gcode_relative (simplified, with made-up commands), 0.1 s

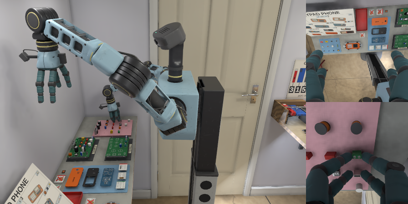R 435 -464 22, -20 -1 -98, 7 -100 0, 14, tips 18 -15 131, 19 15 131, -19 14 131, -19 -15 131. L 454 295 534, 0 0 -100, 0 -100 0, 112, tips 19 66 131, 19 -66 131, -19 -66 131, -19 66 131. Base. Camera 103 998 813, 4 -91 -41, -100 -5 0

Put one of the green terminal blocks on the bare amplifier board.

T1 G91 G1 X0.0 Y0.0 Z0.0 A0.0 B0.0 C0.0 S7.8
T1 M100 (thumb) 0.0 -1.2 0.1
T1 M100 (index) 0.0 1.3 0.1
T1 M100 (middle) 0.0 -2.1 0.0
T1 M100 (ring) 0.0 1.4 0.0
